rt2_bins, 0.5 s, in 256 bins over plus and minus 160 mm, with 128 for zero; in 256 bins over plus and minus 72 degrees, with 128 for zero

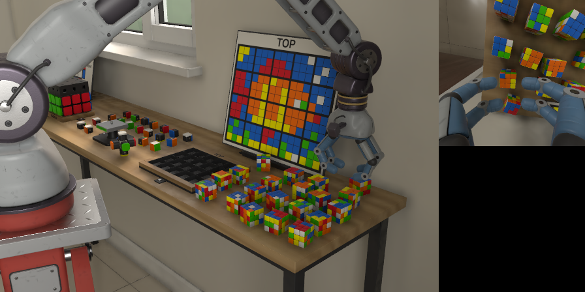R 276 -645 854, 1 0 -100, 84 55 0, 35, tips 18 -29 133, 18 22 129, -18 22 129, -18 -22 129. Base. Camera -568 -62 1286, 89 -31 -34, -34 -94 -2

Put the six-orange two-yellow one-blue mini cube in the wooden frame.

0 124 122 118 128 128 122 183 128 133 126 128 131 130 128 131 130 128 125 130 128 128 128
